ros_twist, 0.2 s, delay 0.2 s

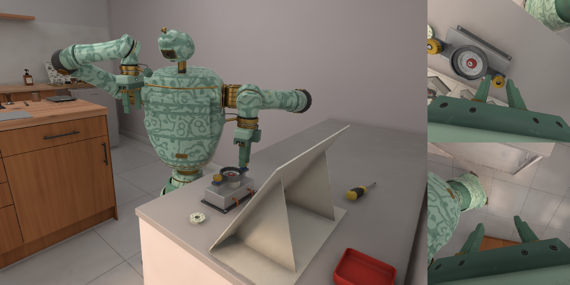R 386 -131 249, -1 0 -100, 99 -17 -1, 65. L 499 287 108, 0 -1 -100, -94 33 -1, 34. Base. Camera 1312 250 447, -94 -8 -32, -9 100 2

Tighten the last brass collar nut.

right_twist: {linear: {x: 0.000, y: 0.000, z: 0.000}, angular: {x: 0.00, y: 0.00, z: 0.00}}
right_gripper: {position: 0.065}
left_twist: {linear: {x: 0.000, y: 0.000, z: 0.000}, angular: {x: -0.04, y: 0.04, z: 2.21}}
left_gripper: {position: 0.034}
cmd_vel: {linear: {x: 0.000, y: 0.000}, angular: {z: 0.00}}
